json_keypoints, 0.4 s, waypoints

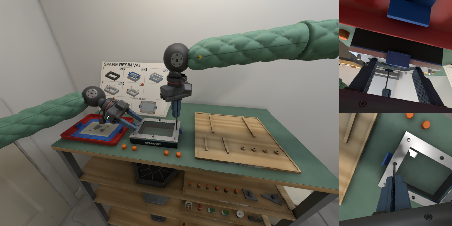R 574 -91 118, -1 -1 -100, -42 91 0, 3. L 617 78 55, -23 -79 -56, 96 -28 0, 60. Base. Camera 148 -11 379, 85 -11 -51, -13 -99 0
{"right": {"points": [574.7, -90.7, 238.4, 578.6, -102.0, 118.5, 568.8, -80.8, 118.4]}, "left": {"points": [645.4, 173.7, 122.3, 655.9, 67.2, 54.9, 579.0, 89.8, 54.8]}, "base": [0.0, 0.0, 0.000]}

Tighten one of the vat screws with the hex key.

{"right": {"points": [575.5, -94.3, 235.3, 574.4, -105.0, 115.3, 574.7, -85.0, 115.2]}, "left": {"points": [645.1, 171.8, 115.6, 655.9, 66.2, 46.8, 579.0, 88.8, 46.6]}}
